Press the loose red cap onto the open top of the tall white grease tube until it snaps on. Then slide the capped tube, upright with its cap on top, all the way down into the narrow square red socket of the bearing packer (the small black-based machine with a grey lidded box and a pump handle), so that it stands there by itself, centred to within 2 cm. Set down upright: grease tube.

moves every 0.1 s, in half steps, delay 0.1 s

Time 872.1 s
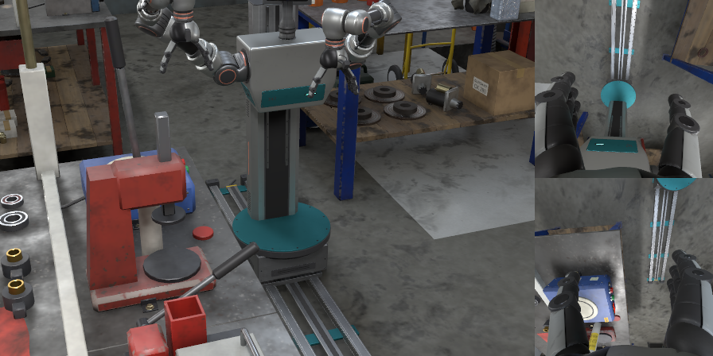C528 R434697815500600500595500532126t500425645i523574647m500574647r477574647e400677881 L551723829500600500405500468126t500576645i523426647m500426647r477426647e598680896

hold
B501500499
B505500497
B511500494
B517500492
B523500489
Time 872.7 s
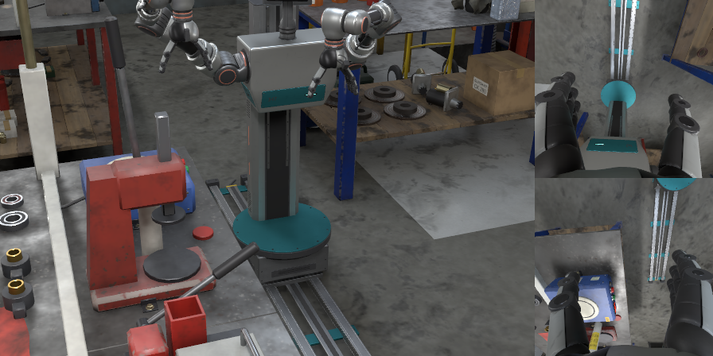C528 R433696814500600500595500531126t500425645i523574647m500574647r477574647e400677878 L550722826500600500405500469126t500576645i523426647m500426647r477426647e599680891

B528500486
B533501483
B537502481
B542502478
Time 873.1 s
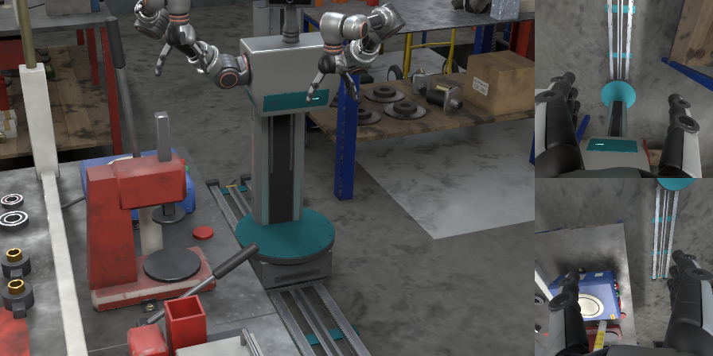C528 R431696805500600500596500527126t500425645i523574647m500574647r477574647e401677871 L548722812500600500404500473126t500576645i523426647m500426647r477426647e600680873

B546503476
B550504474
B554505472
B557507470
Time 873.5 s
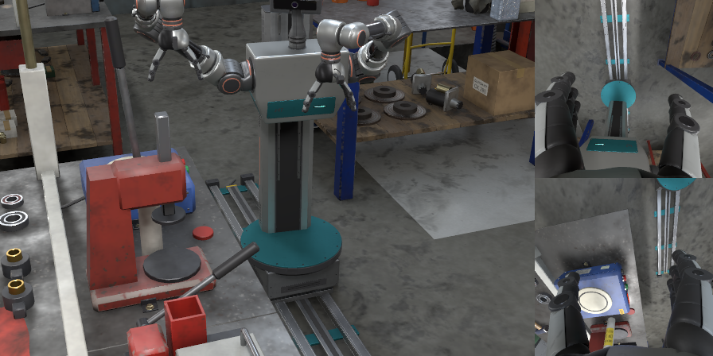C528 R427696792500600500598500519126t500425645i523574647m500574647r477574647e402677860 L544722790500600500402500481126t500576645i523426647m500426647r477426647e601680846

B559509468
B562510467
B564512465
B565515464
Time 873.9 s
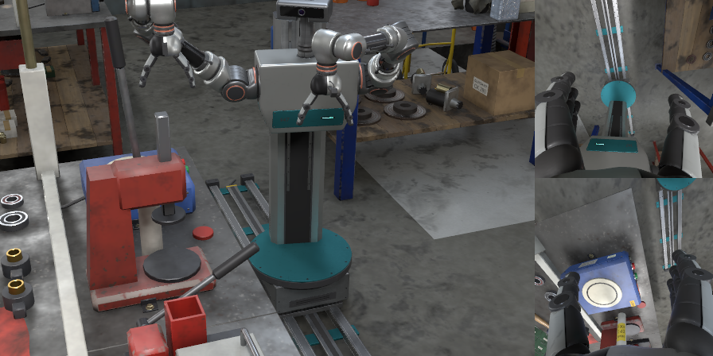C528 R422696777500600500600500509126t500425645i523574647m500574647r477574647e405677846 L539722763500600500400500491126t500576645i523426647m500426647r477426647e601680813

B565517464
B565518463
B565520462
B565522462
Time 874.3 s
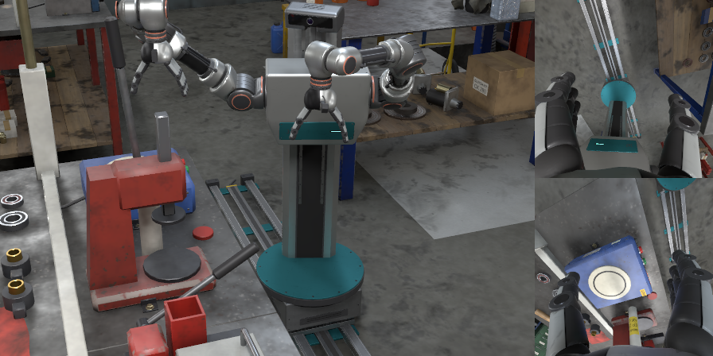C528 R419696762500600500600500498126t500425645i523574647m500574647r477574647e410677833 L533723735500600500400500502126t500576645i523426647m500426647r477426647e600680777

B563524463
B561526463
B559526463
B557527463
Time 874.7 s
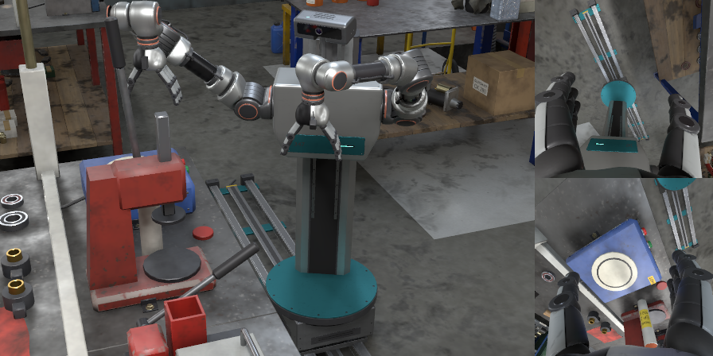C528 R416696748500600500599500486126t500425645i523574647m500574647r477574647e416677821 L527723709500600500401500514126t500576645i523426647m500426647r477426647e599680744

B553527464
B550527465
B547528467
B544528468
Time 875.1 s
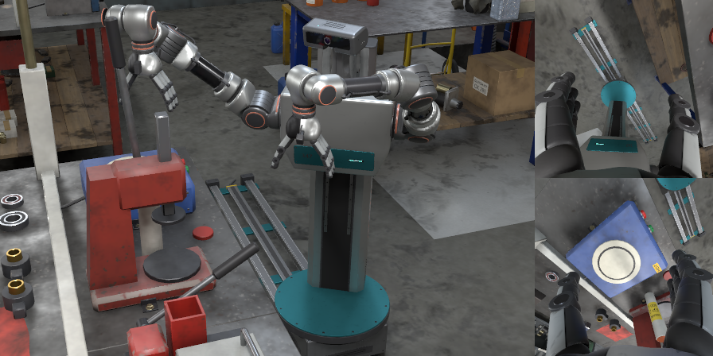C528 R414697739500600500597500476126t500425645i523574647m500574647r477574647e422677811 L520723687500600500403500524126t500576645i523426647m500426647r477426647e596680715

B540526470
B536525472
B532524474
B529522475
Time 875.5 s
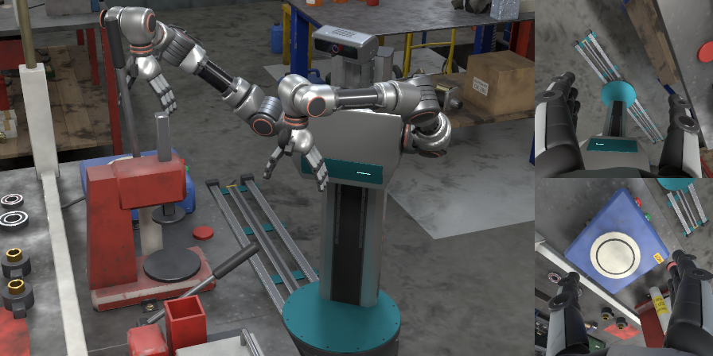C528 R414697733500600500594500467126t500425645i523574647m500574647r477574647e429677805 L515723672500600500406500533126t500576645i523426647m500426647r477426647e593680693

B526520477
B522519480
B519516483
B516513486
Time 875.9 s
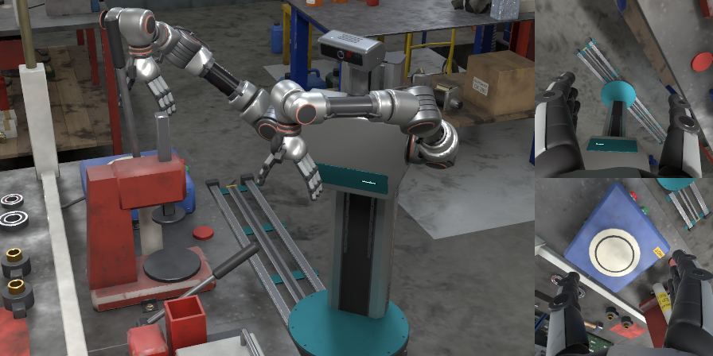C528 R414697730500600500592500461126t500425645i523574647m500574647r477574647e433677801 L511723663500600500408500539126t500576645i523426647m500426647r477426647e590680680

B512512488
B509509491
B507506494
B504503497
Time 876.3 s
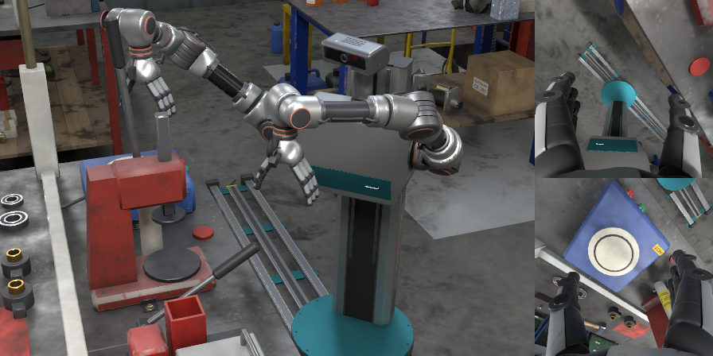C528 R415696729500600500591500458126t500425645i523574647m500574647r477574647e436677799 L509723658500600500409500542126t500576645i523426647m500426647r477426647e589680673

hold
hold
hold
hold
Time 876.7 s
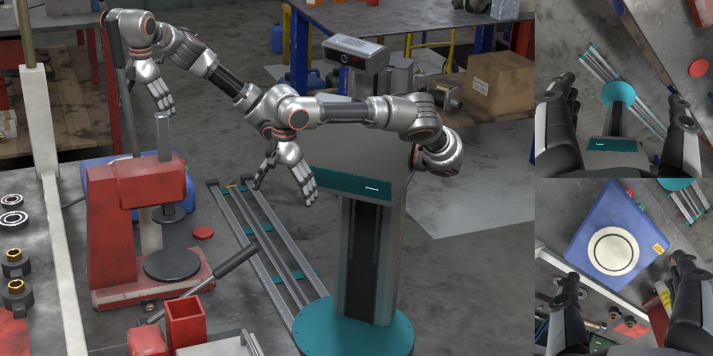C528 R414697729500600500590500457126t500425645i523574647m500574647r477574647e436677799 L508723658500600500410500543126t500576645i523426647m500426647r477426647e589680673

hold
hold
hold
hold
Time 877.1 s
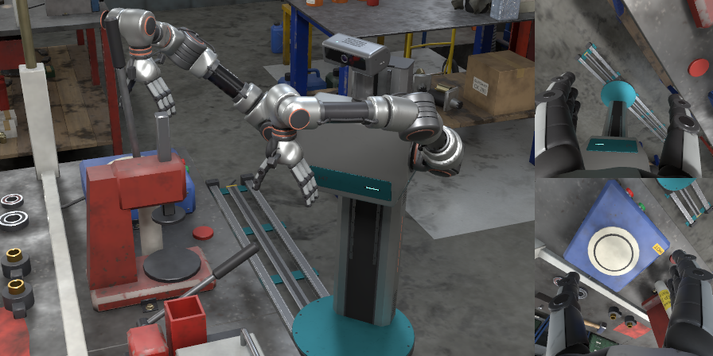C528 R415697729500600500590500457126t500425645i523574647m500574647r477574647e436677799 L509723658500600500410500543126t500576645i523426647m500426647r477426647e589680673

R513500486t500505500i500495500m500495500r500495500
R526502469t500510500i500490500m500490500r500490500e496504480
R542508452498498501500t500511500i500489500m500489500r500489500e487514468
R551518439496498501500t500510499i500489499m500489499r500489499e484518461
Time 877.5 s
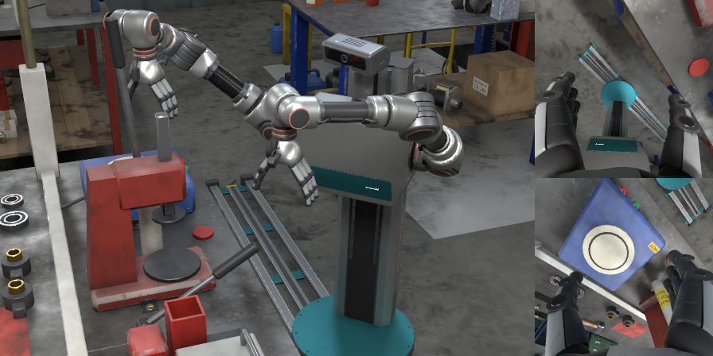C528 R420697723499600500591500458113t500433646i523564647m500564647r477564647e435678795 L509723658500600500410500543126t500576645i523426647m500426647r477426647e589680673

R558528433496498501500t500508499i500489499m500489499r500489499e491512461
R559538433496496501500t500506500i500489500m500489500r500489500e498504463
R558546435t500506500i500489500m500489500r500489500e501500466
R555554438496498499500t500507500i500494500m500494500r500494500e501502468
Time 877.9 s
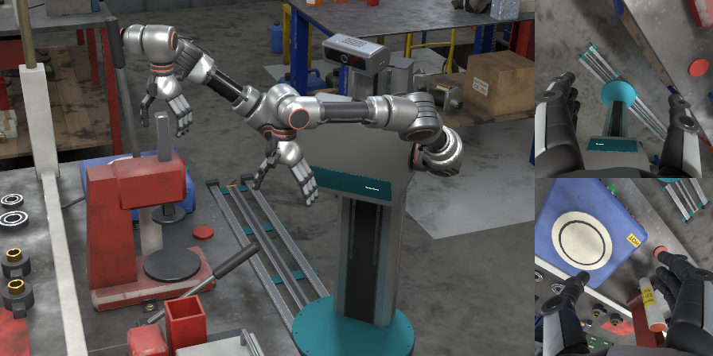C528 R433705708498600498591501460092t500441645i523551647m500551647r477551647e434679786 L509722658500600500410500543126t500576645i523426647m500426647r477426647e589680673

R549560440496498499500t500508500i500495500m500495500r500495500
R548564442496498499500t500509499
R546568445496496501500t500505500i500495500m500495500r500495500e491518463
R545570447494496502500t500499500i500499500m500499500r500499500e486526460
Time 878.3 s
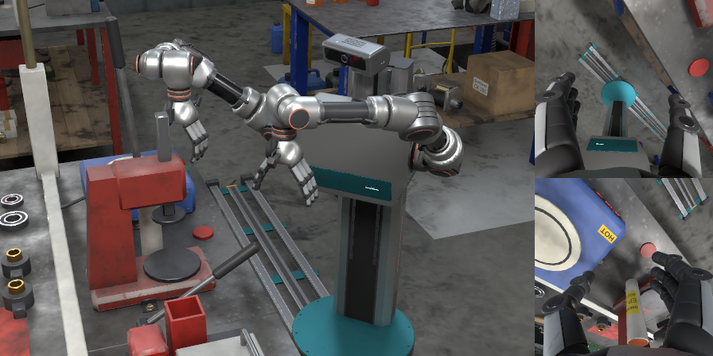C528 R444719696497600495592501461078t500450645i523546647m500546647r477546647e434681778 L509723658500600500410500543126t500576645i523426647m500426647r477426647e589680673

R542574450t500503500
R537578454496498499500t500511500i500496500m500496500r500496500
R534584459496496499500t500504500i500501500m500501500r500501500
R529588464494496500500
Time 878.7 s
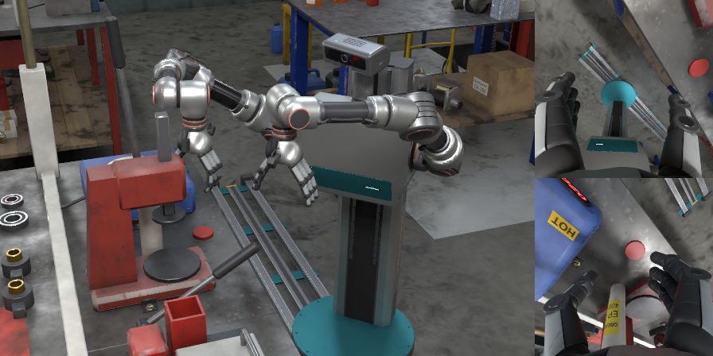C528 R452736685496600493593501463071t500455645i523543647m500543647r477543647e432686769 L509723658500600500410500543126t500576645i523426647m500426647r477426647e589680673

R521588473e486538473
R513584482t500498500e484542475
R507570490
R503548497
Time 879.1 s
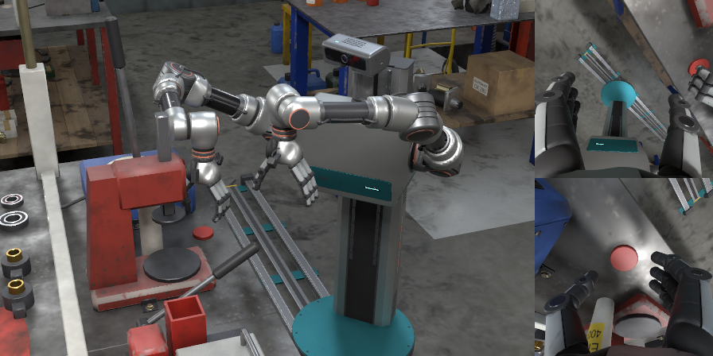C528 R456754681496600491593500464075t500453645i523546647m500546647r477546647e430694764 L508723658500600500410500543126t500576645i523426647m500426647r477426647e589680673

R502524501500500500500
hold
hold
hold
R498502499
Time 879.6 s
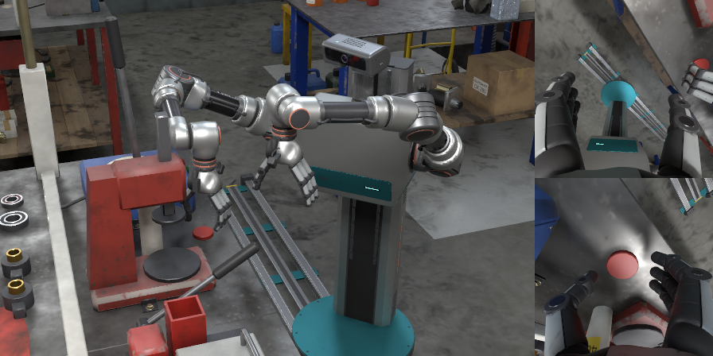C528 R456757681496600491593500464075t500453645i523546647m500546647r477546647e429695764 L509723658500600500410500543126t500576645i523426647m500426647r477426647e589680673

R498506499
R498510499
R498510499
R497510497
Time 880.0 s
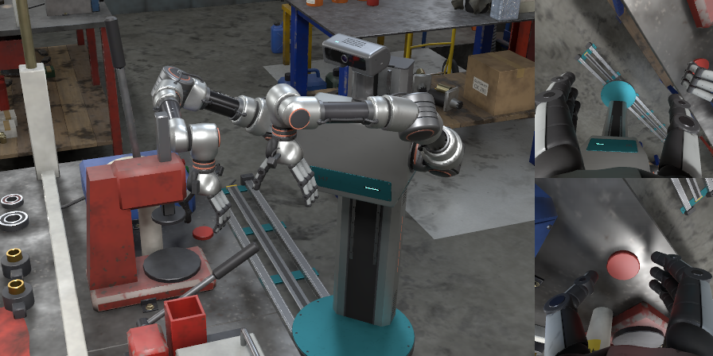C528 R456759681496600491593500464075t500453645i523546647m500546647r477546647e429695764 L509723658500600500410500543126t500576645i523426647m500426647r477426647e589680673

R499510496
R499510498
R498510499
R498512499
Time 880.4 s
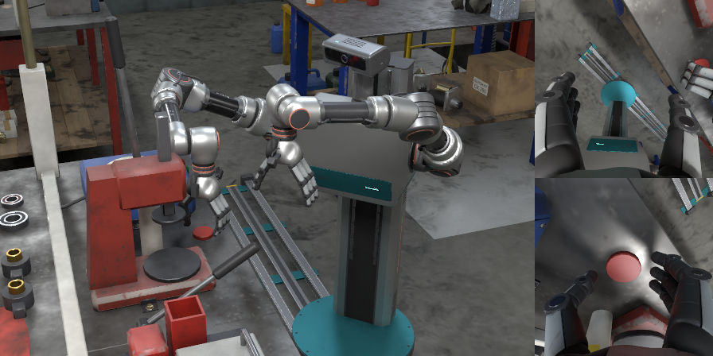C528 R455761680496600491593500464075t500453645i523546647m500546647r477546647e429696763 L509723658500600500410500543126t500576645i523426647m500426647r477426647e589680673

R500512500
R500510500
R500510500
R500510500
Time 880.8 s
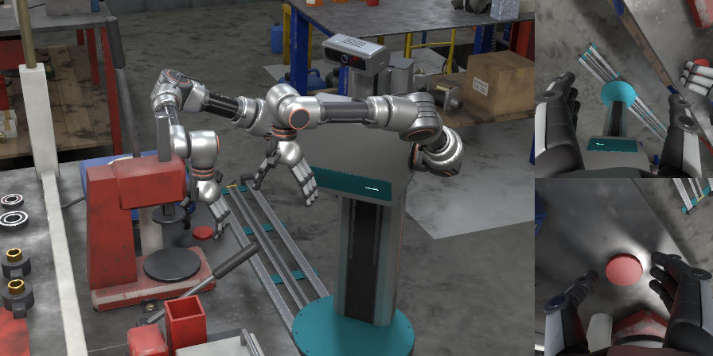C528 R455763680497600491593500464075t500453645i523546647m500546647r477546647e428697763 L509723658500600500410500543126t500576645i523426647m500426647r477426647e589680673

R500510500
R500512500
R500516500
R500500500i500501501
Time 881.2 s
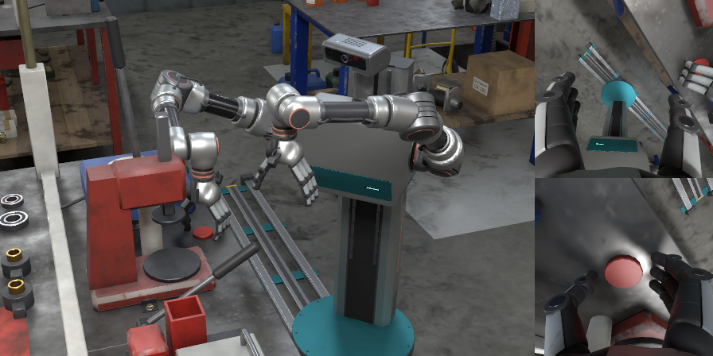C528 R456764680498600491593499464075t500453645i523545645m500546647r477546647e428698763 L509722658500600500410500543126t500576645i523426647m500426647r477426647e589680673

hold
R499500498i500501501
hold
hold
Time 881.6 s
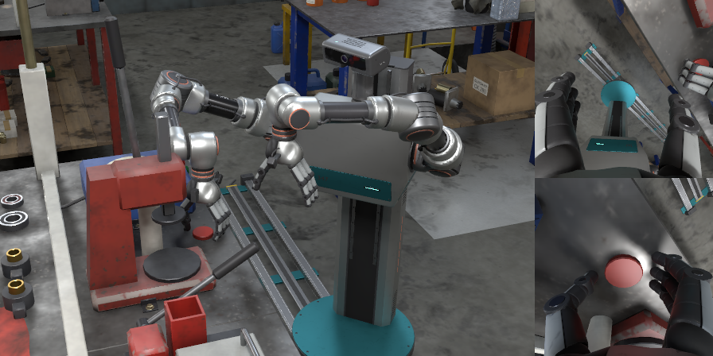C528 R455764680497600491593500464075t500453645i523546647m500546647r477546647e428698763 L509722658500600500410500543126t500576645i523426647m500426647r477426647e589680673

hold
Rt500504500i500495500m500495500r500495500
R500502500t500510500i500490500m500489500r500489500
Rt500511500i500488500m500488500r500488500
Rt500511500i500488500m500488500r500488500
Rt500512500i500488500m500488500r500488500
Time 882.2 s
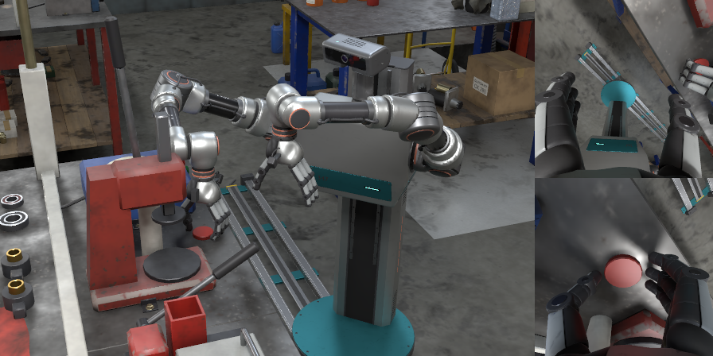C528 R456764680497600491593500464057t500461645i523539647m500535647r477535647e428698763 L509723658500600500410500543126t500576645i523426647m500426647r477426647e589680673

Rt500507500i500488500m500499500r500495500
Rt500499500i500495500m500501500r500495500
Rt500498499i500495500
Rt500512497i500497499m500491498r500495499
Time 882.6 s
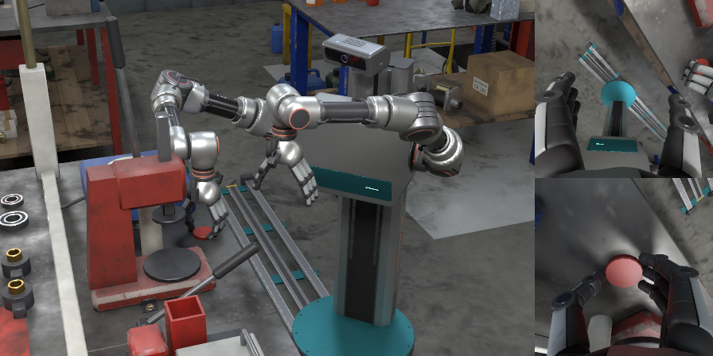C528 R455764680497600491593500464053t500464646i523529647m500535647r477527647e428698763 L509723658500600500410500543126t500576645i523426647m500426647r477426647e589680673

Rt500526493i500491498m500485497r500490497
Rt500535487i500486496m500480495r500484495
Rt500533488
Rm500478495r500483495
